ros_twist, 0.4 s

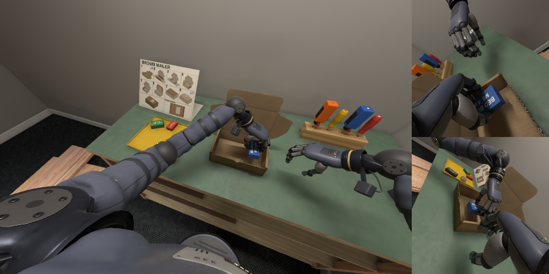R 474 -209 1024, 8 16 -98, 49 85 18, 49, tips 15 14 124, 21 79 125, 4 79 126, -12 79 121, -27 82 109. L 543 -58 983, 0 -7 -100, -3 100 -7, 40, tips 16 -18 124, 21 -73 125, 4 -73 125, -12 -72 121, -27 -69 110. Base. Head 19 49. Camera 124 25 1475, 62 22 -75, 33 -94 0

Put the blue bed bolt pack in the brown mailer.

right_twist: {linear: {x: 0.000, y: 0.000, z: 0.000}, angular: {x: 0.00, y: 0.00, z: 0.00}}
right_gripper: {position: 0.049}
right_thumb: {thumb_x: 0.000, thumb_y: 0.000, thumb_z: 0.000}
right_index: {index_x: 0.000, index_y: 0.000, index_z: 0.000}
right_middle: {middle_x: 0.000, middle_y: 0.000, middle_z: 0.000}
right_ring: {ring_x: 0.000, ring_y: 0.000, ring_z: 0.000}
right_little: {little_x: 0.000, little_y: 0.000, little_z: 0.000}
left_twist: {linear: {x: -0.004, y: -0.001, z: -0.133}, angular: {x: 0.00, y: 0.00, z: 0.00}}
left_gripper: {position: 0.025}
left_thumb: {thumb_x: 0.000, thumb_y: 0.000, thumb_z: 0.000}
left_index: {index_x: 0.000, index_y: 0.000, index_z: 0.000}
left_middle: {middle_x: 0.000, middle_y: 0.000, middle_z: 0.000}
left_ring: {ring_x: 0.000, ring_y: 0.000, ring_z: 0.000}
left_little: {little_x: 0.000, little_y: 0.000, little_z: 0.000}
cmd_vel: {linear: {x: 0.000, y: 0.000}, angular: {z: 0.000}}
head: {pan: 0.00, tilt: 0.00}
